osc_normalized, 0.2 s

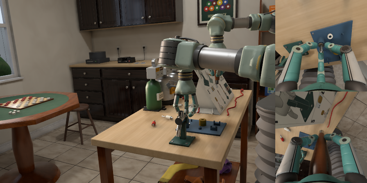R 537 -268 213, 0 0 -100, -99 -16 0, 20, tips 0 -17 145, 16 9 145, -16 9 145. L 545 -13 76, 0 1 -100, 53 -85 -1, 23, tips 0 20 146, 17 -10 146, -17 -10 146. Base. Camera -65 847 411, 71 -67 -21, -70 -71 -7

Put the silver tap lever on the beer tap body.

[0.000, 0.000, 0.000, 0.000, 0.000, 0.000, 0.93, 0.000, 0.000, 0.000, 0.000, 0.000, 0.000, 0.000, 0.000, 0.000, 0.000, 0.000, 0.000, 0.000, 0.000, 0.000, 0.77, 0.000, -0.027, 0.001, -0.023, 0.017, 0.001, 0.020, 0.014, -0.001, 0.000, 0.000, 0.000]
